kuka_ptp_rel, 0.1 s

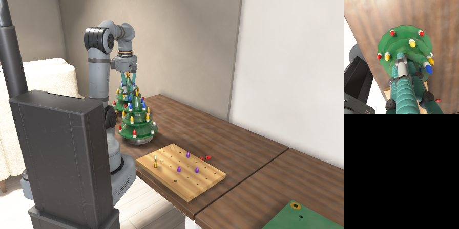R joints -33 25 4 97 -29 95 -112, 479 126 203, 1 0 -100, 100 3 1, 17. Torso joints 663. Base. Camera -592 -502 664, 85 32 -41, 36 -93 1

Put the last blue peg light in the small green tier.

PTP_REL {A1 -0.09, A2 0.13, A3 -0.01, A4 0.50, A5 0.28, A6 -0.65, A7 0.24}
GRIP(13.3)
